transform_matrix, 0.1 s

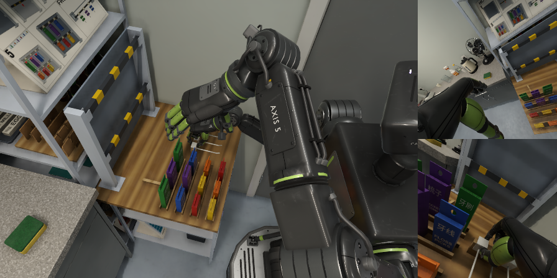R 451 -391 67, 22 13 -97, 95 -23 18, 6, tips 15 32 124, 16 63 125, 6 43 72, -10 40 64, -21 39 57. L 422 -67 583, 0 0 -100, -100 0 0, 96, tips 15 12 123, 21 -106 124, 4 -106 125, -13 -107 122, -28 -104 102. Base. Camera 418 304 1044, -2 -59 -80, -100 -2 4
right matrix: 0.201 0.955 0.219 0.451 0.963 -0.233 0.133 -0.391 0.178 0.184 -0.967 0.067; gripper: 0.006; thumb: 0.015 0.032 0.124; index: 0.016 0.063 0.125; middle: 0.006 0.043 0.072; ring: -0.010 0.040 0.064; little: -0.021 0.039 0.057
left matrix: 0.000 -1.000 -0.002 0.422 -1.000 0.000 0.002 -0.067 -0.002 0.002 -1.000 0.583; gripper: 0.096; thumb: 0.015 0.012 0.123; index: 0.021 -0.106 0.124; middle: 0.004 -0.106 0.125; ring: -0.013 -0.107 0.122; little: -0.028 -0.104 0.102
base: 0.000 0.000 0.000

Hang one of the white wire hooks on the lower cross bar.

right matrix: 0.201 0.954 0.221 0.453 0.963 -0.233 0.132 -0.392 0.177 0.187 -0.966 0.092; gripper: 0.000; thumb: 0.016 0.045 0.121; index: 0.017 0.053 0.121; middle: 0.006 0.043 0.069; ring: -0.010 0.040 0.061; little: -0.020 0.040 0.055
left matrix: 0.000 -1.000 -0.002 0.422 -1.000 0.000 0.002 -0.066 -0.002 0.002 -1.000 0.583
